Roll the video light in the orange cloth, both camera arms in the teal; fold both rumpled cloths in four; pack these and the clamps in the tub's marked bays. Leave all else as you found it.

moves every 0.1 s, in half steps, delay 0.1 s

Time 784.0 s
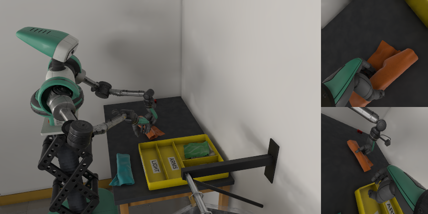C528 R465739614505600508556491583026t515526624i521568625m504567625r487568622l472569609e409677518 L469765674444581481423441474041t517495624i521437627m503440627r488442622l473447610e399714711

L500496500
L498490501500500503500
L496486501500498503500
L494482499498496504500
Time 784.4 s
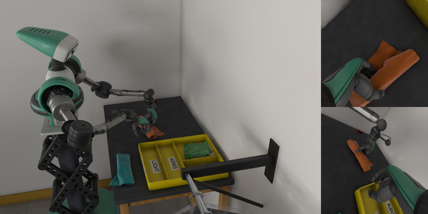C528 R465739614505600508556491583026t515526624i521568625m504567625r487568622l472569609e409677518 L469764674444580481424441474041t517495624i522438627m504440627r488442622l473447610e399714711

L489486496498494504500
L482490493498492504500
L477496492500492503500
L476496491500492500500
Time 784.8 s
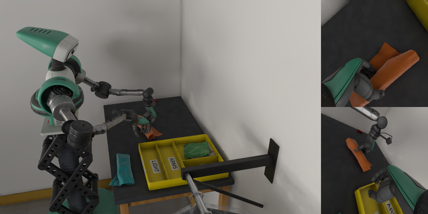C528 R465739614505600508556491583026t515526624i521568625m504567625r487568622l472569609e409677518 L466762673443579478426439471041t517495624i522438627m504440627r488442622l473447610e398714711

L476500491502492499500
L478502491502494496500
L482506493502496493500
L488506494502498493500
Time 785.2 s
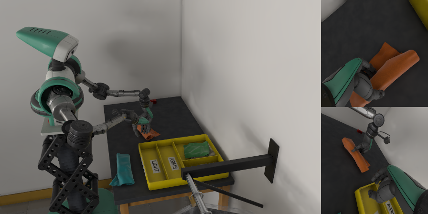C528 R465739614505600508556491583026t515526624i521568625m504567625r487568622l472569609e409677518 L462762671446581476426441467041t517495624i522438627m504440627r488442622l473447610e394717713

L492506496502500493500
hold
hold
L500498500
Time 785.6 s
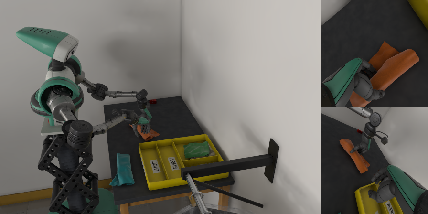C528 R465739614505600508556491583026t515526624i521568625m504567625r487568622l472569609e409677518 L460764671449583477424444466041t517495624i522438627m504440627r488442622l473447610e391719714

hold
L499500498
L500498500t499479499i499508497m500503498r500498500l498495501
L501496502t498488500i500493499m500490499r500490500l497484502
L504494502t498496500i500481499m500478499r500477500l498474501
L504492502t498500500i500480498m501484498l501475499
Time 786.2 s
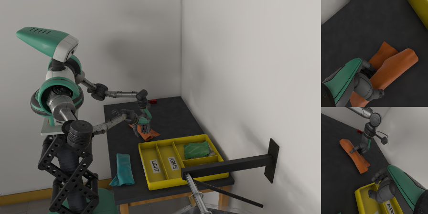C528 R465739614505600508556491583026t515526624i521568625m504567625r487568622l472569609e409677518 L460764671449583477424444466042t517492624i521434627m503436627r487437623l471441611e391719714

L504492502m501484498r500487499l502482498
L504490502m500492499r500492499l502490498
L502488503504498495500i500499500m500496500
L501486502508498487500
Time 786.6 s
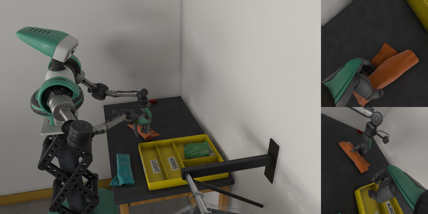C528 R465739614505600508556491583026t515526624i521568625m504567625r487568622l472569609e409677518 L461762671449583477424444466062t515492624i521414625m504415625r487417622l472414610e392718714

L496490498510498480500
L492492496512498479500
L489494496512498476500
L489494496512498476500
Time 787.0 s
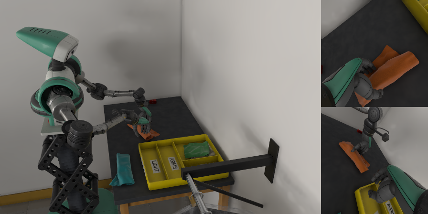C528 R465739614505600508556491583026t515526624i521568625m504567625r487568622l472569609e409677518 L461760671459589481419455462062t515492624i521415625m504415625r487414622l472412609e389719716

L489496496512496473500
L488496494514496472500e478506517
L488496494516498471500
L488498494516498471500
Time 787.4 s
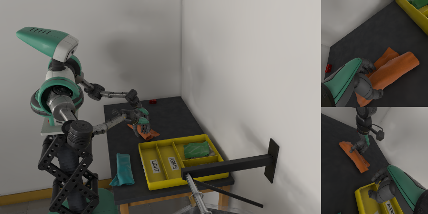C528 R465739614505600508556491583026t515526624i521568625m504567625r487568622l472569609e409677518 L460760670477597489413475457062t515492624i521415625m504415625r487414622l472412609e384721719

L488498494516498471500
L487500492516496471500
L487500492516496471500
L487502492517498472500
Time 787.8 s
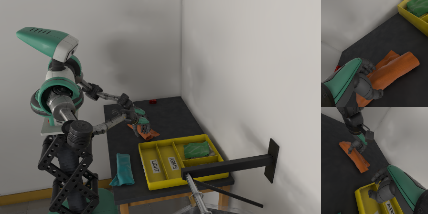C528 R465739614505600508556491583026t515526624i521568625m504567625r487568622l472569609e409677518 L458759669498600499411498454062t515492624i521415625m504415625r487414622l472412609e380723721

L490502493515498474500
L490504493515498474500
L490504493514498475500
L491502494513498478500
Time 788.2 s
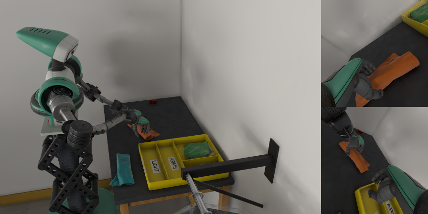C528 R465739614505600508556491583026t515526624i521568625m504567625r487568622l472569609e409677518 L456760668518598510414520453062t515492624i521415625m504415625r487414622l472412609e376724721

L494504495512498479500
L494504495511498482500e499502498
L498508497506500488500
L504512502
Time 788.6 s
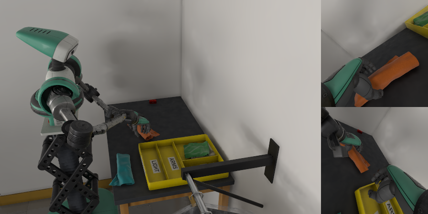C528 R465739614505600508556491583026t515526624i521568625m504567625r487568622l472569609e409677518 L456760668531594517418535454062t515492624i521415625m504415625r487414622l472412609e374726721

L506516505
L505514504
L502510503
hold
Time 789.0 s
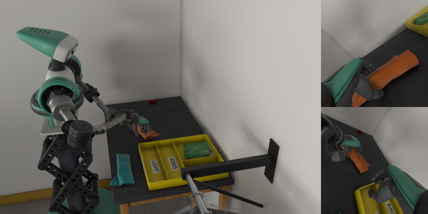C528 R465739614505600508556491583026t515526624i521568625m504567625r487568622l472569609e409677518 L456763668534592519420539455062t515492624i521415625m504415625r487414622l472412609e374726721

hold
hold
Lt500495500i500505500m500505500r500504500l500505500
Lr500505500
Lt500495500i500505500m500505500r500505500l500505500
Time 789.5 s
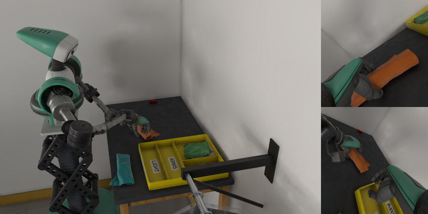C528 R465739614505600508556491583026t515526624i521568625m504567625r487568622l472569609e409677518 L456764668534592519420539455057t515490624i521417625m504417625r488416622l473416609e374726721

Lt500496500i500505500m500505500r500505500l500505500
Lt500496500i500505500m500505500r500505500l500505500
Lt500496500i500505500m500505500r500505500l500505500
Lt500496500i500505500m500505500r500505500l500505500
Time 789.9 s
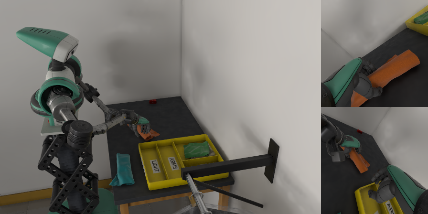C528 R465739614505600508556491583026t515526624i521568625m504567625r487568622l472569609e409677518 L457763668534592519420539455047t515484624i521423625m504422626r488422622l473422609e374726721

Lt500496500i500505500m500506500r500505500l500505500
Lt500496500i500505500m500506500r500505500l500505500
Lt500495500i500506500m500506500r500506500l500505500
Lt500499500i500506500m500504500r500506500l500505500
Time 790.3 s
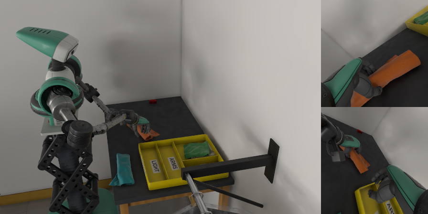C528 R465739614505600508556491583026t515526624i521568625m504567625r487568622l472569609e409677518 L457763668534592519420539455044t515484625i521425626m504425626r487427622l473428609e374726721

Li500507499m500501499r500506499l500505500
Lt500495499i500504499m500503499r500506499l500501500
Lt500488499i499506499m500504499
Lt501482497i499508498m500505498r500503499
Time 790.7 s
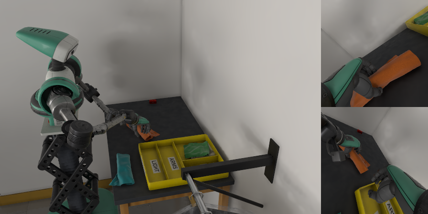C528 R465739614505600508556491583026t515526624i521568625m504567625r487568622l472569609e409677518 L457763668534592519420539455044t515486625i521427626m504427626r487429622l473433609e374725721

Lt501481497i499510498
L500504500t501484498i500508499m500504499
Lt500490499i500506499m500503500r501502499
hold
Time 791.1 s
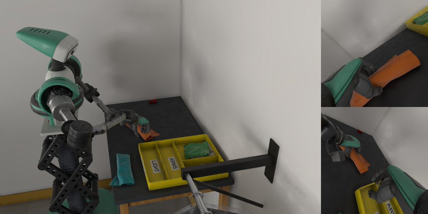C528 R465739614505600508556491583026t515526624i521568625m504567625r487568622l472569609e409677518 L456763668534592519420539455042t515484625i521426626m504427625r487429622l473432609e374725721

hold
L504504502498500507500r500501500
L505502504494502515500
L509500506490504523500
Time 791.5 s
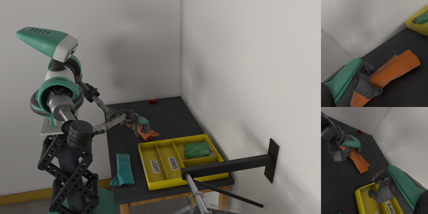C528 R465739614505600508556491583026t515526624i521568625m504567625r487568622l472569609e409677518 L457763668532593518419536455042t515484625i521427626m504427626r488429622l473432609e374725721

L512498506485506526500
L512498506484506529500t500489499i500507499
L512496506484506529500t501488498m500504499r500501500
L512496506486506531500t501487498i500508499
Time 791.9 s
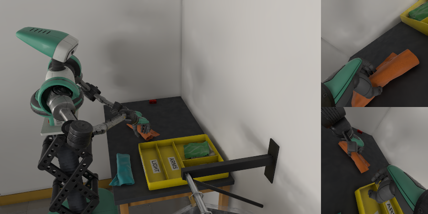C528 R465739614505600508556491583026t515526624i521568625m504567625r487568622l472569609e409677518 L458762669515599508412517456042t515484625i521427626m504427626r488429622l473432609e376724722

L512498506486506531500t501486498m501505499r500502500e524486505
L511498504484506529500t500490499i500507499m501504499r500501500
L511498504484508529500t500491499r500501500l500501500
L511498504486508531500
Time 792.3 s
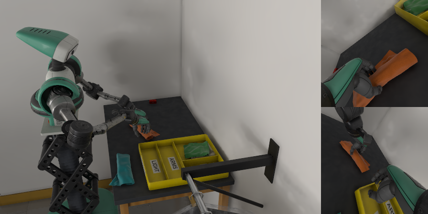C528 R465739614505600508556491583026t515526624i521568625m504567625r487568622l472569609e409677518 L460762670494600498409494459040t516482625i521427626m504427626r487430622l473432609e381722723

L512498506487506530500r500501500
L514498505487506530500
L512500503487506530500i500506499r500501500
L512500503487506530500
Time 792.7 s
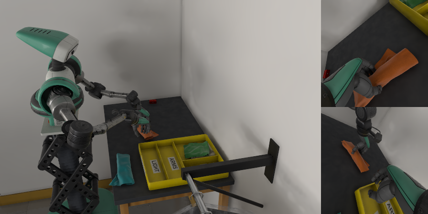C528 R465739614505600508556491583026t515526624i521568625m504567625r487568622l472569609e409677518 L462762670472596490411471465038t516481625i521428626m504429625r487431622l473433609e386720721

L510502503489506528500t500492499i500506499r500501500l500501500
L510500503490506527500t500492499m500503500
L508500501491506524500r500501500
L507502502493506520500t500492499i500506499
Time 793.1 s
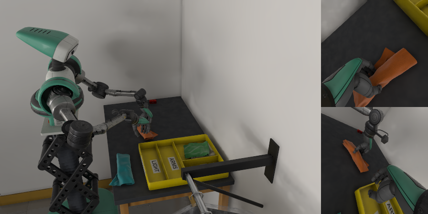C528 R465739614505600508556491583026t515526624i521568625m504567625r487568622l472569609e409677518 L463762671453587485418451472036t516480624i521429626m504429625r488432622l473433609e392717717

L505502504494504515500m500503499r500501500l500501500
Lt500492499i500506499
L500500500500500503500m500503499r500501500
hold
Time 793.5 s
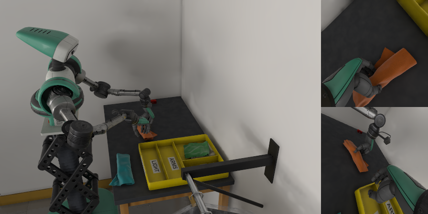C528 R465739614505600508556491583026t515526624i521568625m504567625r487568622l472569609e409677518 L464762671445582483422443475035t516480625i521429626m504430625r488433622l473434609e396715714

Li500506499m500503499r500501500
hold
Lr500502500
hold
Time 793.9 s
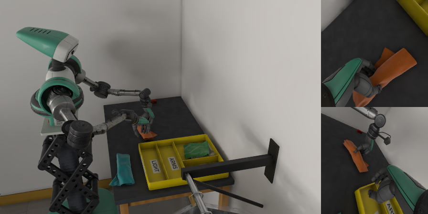C528 R465739614505600508556491583026t515526624i521568625m504567625r487568622l472569609e409677518 L464762671445582484422443475035t515480625i521429626m504430625r488433622l473434609e396715714

Lt500491498
Lr500502499
hold
L500498500t500497500i499500500m500497500r500496500l499495501
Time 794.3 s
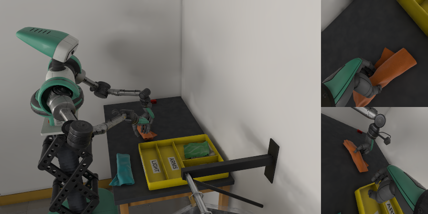C528 R465739614505600508556491583026t515526624i521568625m504567625r487568622l472569609e409677518 L464762671445582484422443475035t515480624i521429626m504430625r487434622l473434609e396715714

L501496502t500506500i500491500m500489500r500487501l500487501
L504494502t500512500i500485500m500484500r500485501l499479500
L504492502t500513500i500486500r500487500l500484499
L506492501t500508500i500493500r500490499
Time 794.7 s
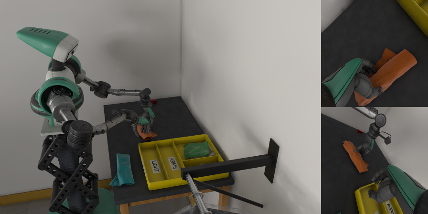C528 R465739614505600508556491583026t515526624i521568625m504567625r487568622l472569609e409677518 L464761671445582483422443475055t515488624i521418626m504417625r487421623l472416610e396715714

L506490501r500494499l500497499
L503488500501500492500
L500488500502498483500l500499500
L494492499506498478500
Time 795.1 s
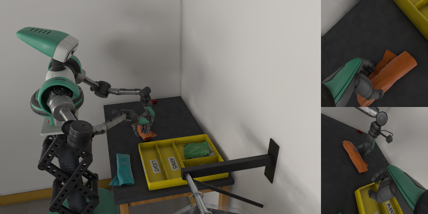C528 R465739614505600508556491583026t515526624i521568625m504567625r487568622l472569609e409677518 L465759672448584484420446475064t515493624i521414626m504414625r487413622l472411609e397714714

L490496497509496476500
L490498497511496474500
L492500496510498473500
L489500496511498472500e471506524
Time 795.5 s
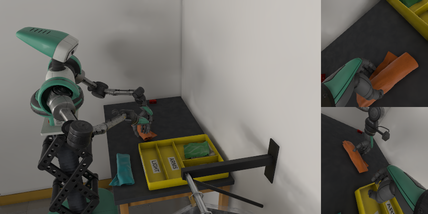C528 R465739614505600508556491583026t515526624i521568625m504567625r487568622l472569609e409677518 L464759671464593488412462470064t515493624i521414626m504414625r487413622l472411609e391717718

L488500494512496469500
L489498496512496469500
L489500496512496469500
L489502496512498469500
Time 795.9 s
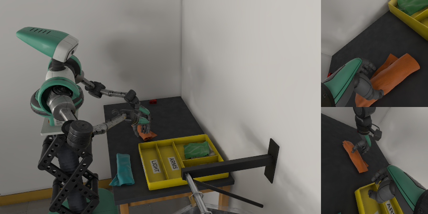C528 R465739614505600508556491583026t515526624i521568625m504567625r487568622l472569609e409677518 L463759670485599495407484466064t515493624i521414626m504414625r487413622l472411609e385719722

L490504493512498469500
L490504493513496470500
L491502494513496470500
L492502496513496470500
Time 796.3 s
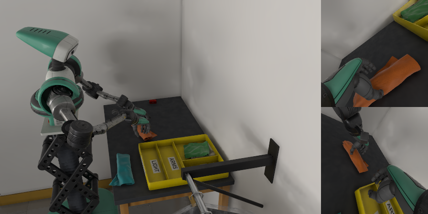C528 R465739614505600508556491583026t515526624i521568625m504567625r487568622l472569609e409677518 L462759669507600503407507463064t515493624i521414626m504414625r487413622l472411609e380721724

L492504496513498470500
L492504493511498474500
L494504495510498477500
L495504496509498478500
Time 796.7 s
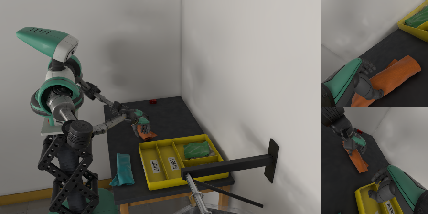C528 R465739614505600508556491583026t515526624i521568625m504567625r487568622l472569609e409677518 L461760669526596510411528463064t515493624i521414626m504414625r487413622l472411609e376723724

L496506498508498481500
L500510500
L504514502502498496500
L507516502e506498501
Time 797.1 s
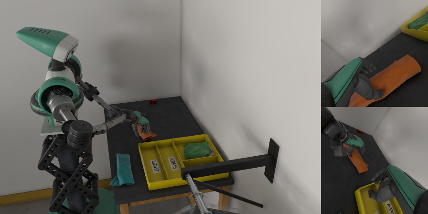C528 R465739614505600508556491583026t515526624i521568625m504567625r487568622l472569609e409677518 L461761669536592515415539463064t515493624i521414626m504414625r487413622l472411609e374724723

L505514504
L504508502
hold
hold
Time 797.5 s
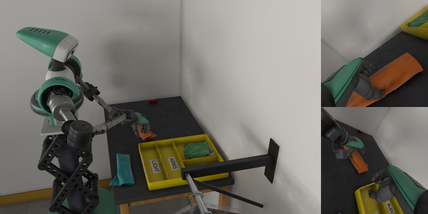C528 R465739614505600508556491583026t515526624i521568625m504567625r487568622l472569609e409677518 L462763669536592515416539463064t515493624i521414626m504414625r487413622l472411609e374724723

hold
Lt500497500i500502500m500503500r500503500l500503500
Lt500495500i500503500m500505500r500505500l500505500
Lt500495500i500503500m500505500r500505500
Lt500495500i500504500m500505500r500505500l500504500
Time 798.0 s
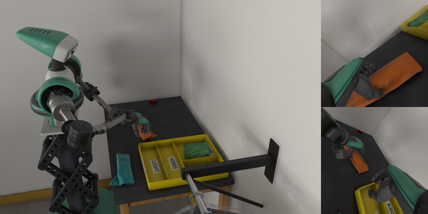C528 R465739614505600508556491583026t515526624i521568625m504567625r487568622l472569609e409677518 L462764669536592515416539463058t515490624i521416626m504418625r487417622l473416609e374724723

Lt500496500i500504500m500505500r500505500l500504500
Lt500496500i500504500m500505500r500505500l500505500
Lt500496500i500505500m500505500r500505500l500504500
Lt500496500i500505500m500505500r500505500l500504500
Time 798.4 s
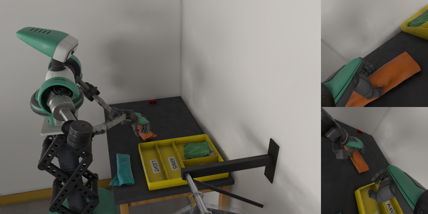C528 R465739614505600508556491583026t515526624i521568625m504567625r487568622l472569609e409677518 L462764669536592515416539463049t515487624i521421626m504424625r487423622l473421609e374724723

Lt500496500i500506500m500505500r500505500l500504500
Lt500495500i500506500m500505500r500505500l500504500
Li500507500m500506500r500505500l500505500
Lt499499500i500507500m500506500r500505500l500504500
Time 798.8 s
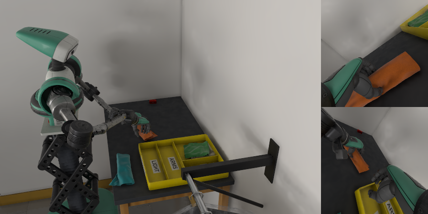C528 R465739614505600508556491583026t515526624i521568625m504567625r487568622l472569609e409677518 L462764669536592515416539463044t516487625i521427626m504427626r487429622l473426609e374724723

Li500508499m500507499r500506500l500505500
Li500510499m500507499r500506500l500505500
Lt500497500i500504499m500507499r500506500l500505500
Lt500497500m500507499r500506499l500505500
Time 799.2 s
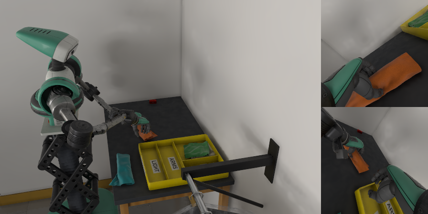C528 R465739614505600508556491583026t515526624i521568625m504567625r487568622l472569609e409677518 L462763669536592515416539463044t515491625i521431626m504431626r487434622l473432609e375724723

Li500504499m500502499r500506499l500505500
Lt500490499i500507498m500503498
Lt500483498i500509498m500504498r501503499
Lt500480498i499511498m500505499r501504499
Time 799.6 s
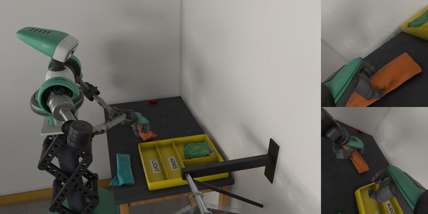C528 R465739614505600508556491583026t515526624i521568625m504567625r487568622l472569609e409677518 L462763669536592516416539463044t516492624i521432626m504433625r487436622l473437609e375724723

Lm500505499
Lt500480498r500504499l500501500
Li500512497m500506498
hold
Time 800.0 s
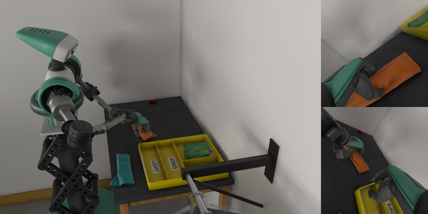C528 R465739614505600508556491583026t515526624i521568625m504567625r487568622l472569609e409677518 L462763669536592516416539463043t516491624i521432626m504433626r487435622l473438609e375724723

hold
L501502502496502508500
L504502502495504516500
L508500504491504524500
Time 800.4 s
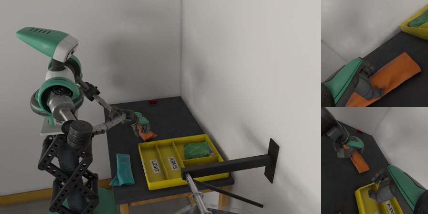C528 R465739614505600508556491583026t515526624i521568625m504567625r487568622l472569609e409677518 L462763669533593514414536463043t516491624i521432626m504433626r487435622l473439609e375724723

L510500503489506528500
L511500504486506531500
L510498503486506531500
L510498503487506530500
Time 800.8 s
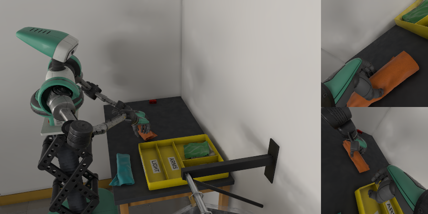C528 R465739614505600508556491583026t515526624i521568625m504567625r487568622l472569609e409677518 L463763670515599506408516465043t516491624i521432626m504433626r487436622l473439609e377722724

L511498502488506531500i499512497
L512498503488506531500t500480498l499501500
L511498504490504530500m500506498e531484494
L510498503490504530500i500512497
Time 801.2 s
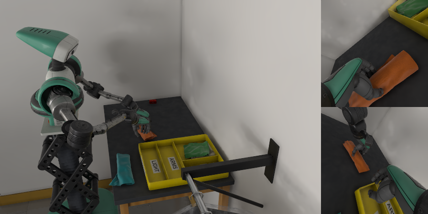C528 R465739614505600508556491583026t515526624i521568625m504567625r487568622l472569609e409677518 L465763670493600498405493468041t516490624i521433626m504434625r487436622l472439609e382720723

L510498503490506530500
L510500503488506531500
L510500503490506530500t500480498
L510502503490506530500
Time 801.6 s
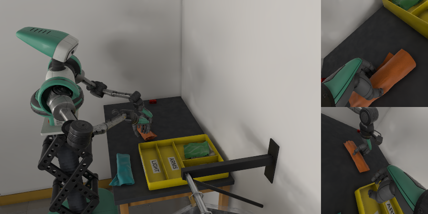C528 R465739614505600508556491583026t515526624i521568625m504567625r487568622l472569609e409677518 L466763670474596493408473473041t516490624i521433626m503434625r487436622l472439609e389717721

L510500500490506530500
L510500500492504529500l500501500
L506500501492504526500i499513497r501504499
L506500501496504521500
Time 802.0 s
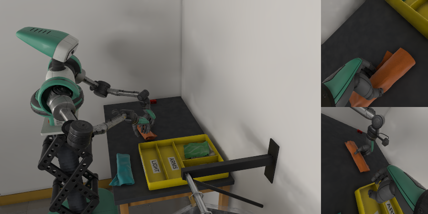C528 R465739614505600508556491583026t515526624i521568625m504567625r487568622l472569609e409677518 L467764670452587488416451479041t516490625i521433626m503434625r487436622l472440609e396715716

L504500502496502515500
L503500500499502508500m501507498
hold
L500496500500500500500t500480497
